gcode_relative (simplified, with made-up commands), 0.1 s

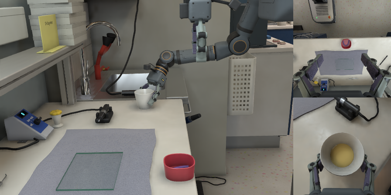R 586 -192 27, 48 48 -73, 71 -71 0, 76. L 397 339 313, 0 0 -100, 0 100 0, 106. Camera 478 1136 462, 7 -95 -30, -100 -6 -5

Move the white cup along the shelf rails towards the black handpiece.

T1 G91 G1 X0.0 Y0.0 Z0.0 A0.0 B0.0 C0.0 S68.6
